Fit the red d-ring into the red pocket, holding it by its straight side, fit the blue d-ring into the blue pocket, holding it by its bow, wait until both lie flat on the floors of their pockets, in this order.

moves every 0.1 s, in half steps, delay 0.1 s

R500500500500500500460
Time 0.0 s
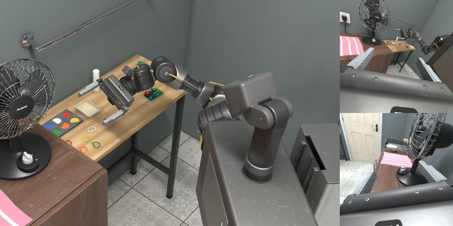C541 R459756547431507428432460561110e566774586 L487734414478511597597489524110e529738291

R490504503492496490460
R473510508480492476460
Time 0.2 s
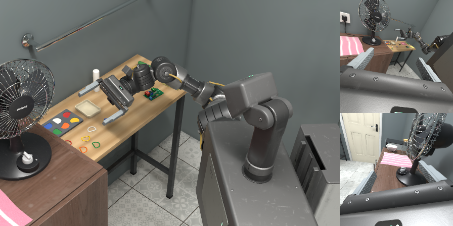C541 R458756547432507427431462561098e565773586 L487734414478510597597489524110e529738291

R456518513470488459460
R450522516465488449460
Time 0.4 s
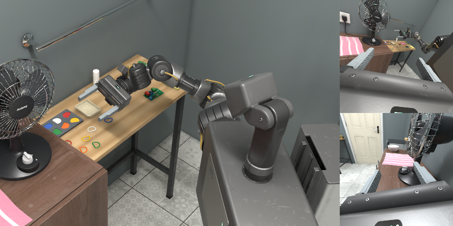C541 R453758549437508423423482561062e560770588 L487734414477511597597489524110e529738291

R451522517467488443460
R455520520471488441460
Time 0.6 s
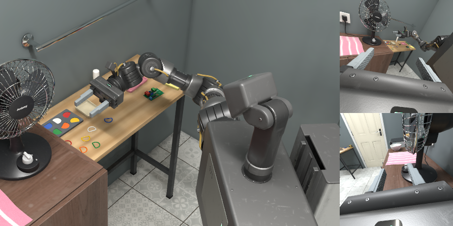C541 R450760550441510420420499559041e553766591 L487734415477511597597489524110e529738291

R459520520476492437469
R462520520484494433500
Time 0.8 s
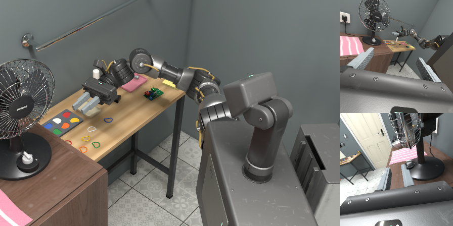C541 R446762552446514417419521555012e547759594 L487734414477511597597489524110e529738291

R467520519492498431500
R473516521498502433500
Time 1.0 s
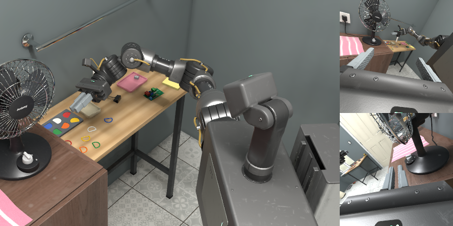C541 R442764555453525415428545553010e540749596 L487734415477511597597489524110e529738291

R481516521505508433500
R484514526513514433500
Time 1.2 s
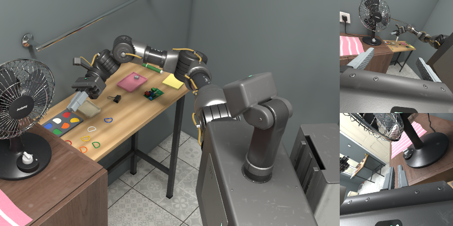C541 R440765556457533416438556554010e535739598 L487734414477511597597489524110e529738291

R491512528520520436500e471338499
R499512526527524441500
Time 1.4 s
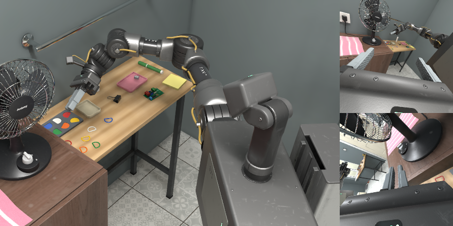C541 R439766559461547421454565561010e533722598 L487734415477511597597489524110e529738291

R501514520531528446500
R500512524534532451500
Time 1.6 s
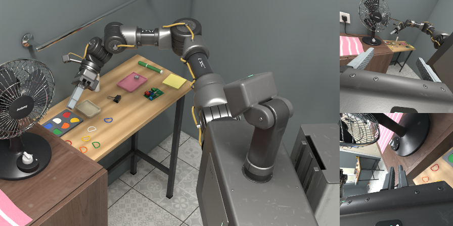C541 R439767561465561429473565571010e530712596 L487734414478510597597489524110e529738291

R502510526536536455500
R506508526540540460500
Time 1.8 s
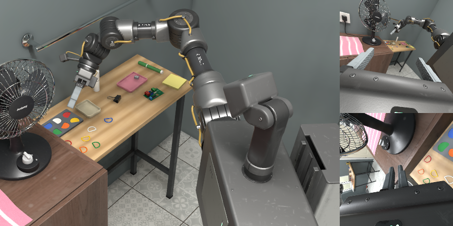C541 R439769564468574441491560580010e527704594 L487734415478511597597489524110e529738291

R509506526543544467500
R511506527544546475500
